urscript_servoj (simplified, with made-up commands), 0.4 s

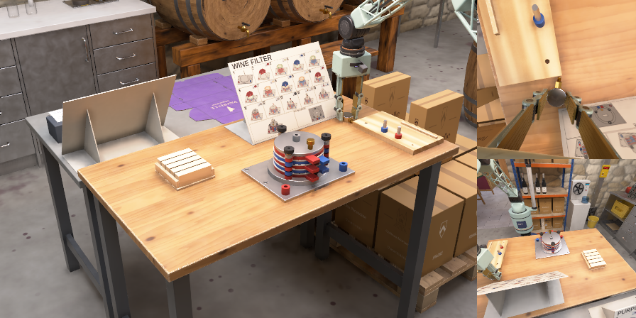R joints 6 49 79 0 53 13, 942 -96 8, 0 0 -100, 32 95 0, 48. Torso joints 40. Camera -432 1355 899, 72 -49 -48, -57 -82 -2
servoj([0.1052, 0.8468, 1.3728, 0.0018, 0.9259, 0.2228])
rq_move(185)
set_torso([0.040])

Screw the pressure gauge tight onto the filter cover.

servoj([0.1045, 0.8319, 1.3663, 0.0011, 0.9467, 0.2239])
rq_move(200)
